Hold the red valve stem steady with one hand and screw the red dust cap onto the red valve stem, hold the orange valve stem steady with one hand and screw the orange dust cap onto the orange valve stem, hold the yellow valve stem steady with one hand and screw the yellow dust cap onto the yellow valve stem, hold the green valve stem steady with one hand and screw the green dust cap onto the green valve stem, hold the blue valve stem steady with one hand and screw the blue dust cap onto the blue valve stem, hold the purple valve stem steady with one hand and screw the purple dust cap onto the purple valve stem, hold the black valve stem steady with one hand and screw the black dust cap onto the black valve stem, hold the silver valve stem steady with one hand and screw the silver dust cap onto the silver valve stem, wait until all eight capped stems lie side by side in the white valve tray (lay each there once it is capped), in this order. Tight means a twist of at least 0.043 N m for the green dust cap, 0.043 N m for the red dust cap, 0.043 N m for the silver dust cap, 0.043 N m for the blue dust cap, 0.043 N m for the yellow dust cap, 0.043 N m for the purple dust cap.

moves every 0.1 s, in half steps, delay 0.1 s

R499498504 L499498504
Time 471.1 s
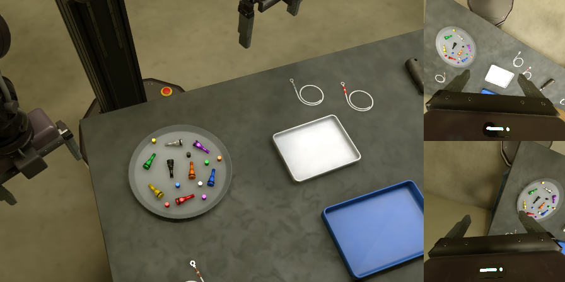C561 R434650315500600500576500565110e370563352 L528629379500600500576500565110e541557452

B501501495
B503504483
L502500502 B506507467
B509510452
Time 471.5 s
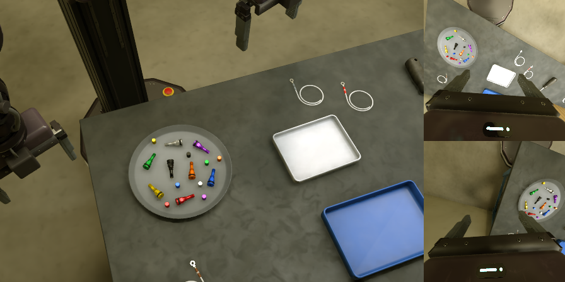C561 R428650316500600500579500561110e367563355 L526629374500600500579500561110e543557447

B511513442
B513514436
B513514434
B512514437
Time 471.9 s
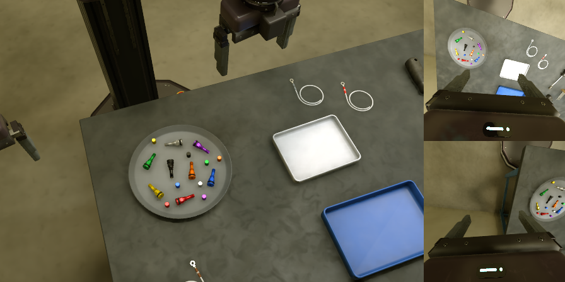C561 R410650319500600500589500545110e357563370 L517630357500600500589500545110e547557425

B510512445
B508509457
B506506472
B503503487
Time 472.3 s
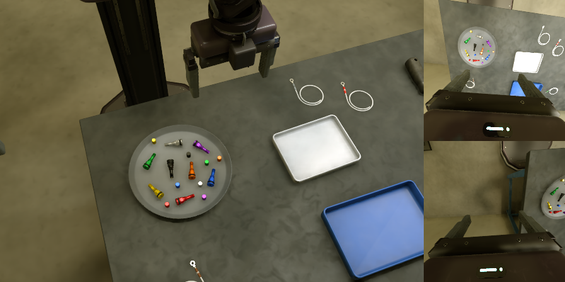C561 R397650323500600500595500532110e352563381 L508629347500600500595500532110e548557410

hold
hold
hold
R502498502
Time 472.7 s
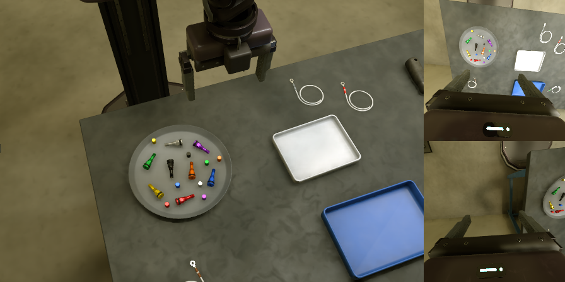C561 R397650324500600500595500532110e352563381 L508629346500600500595500532110e548557410

hold
hold
hold
hold
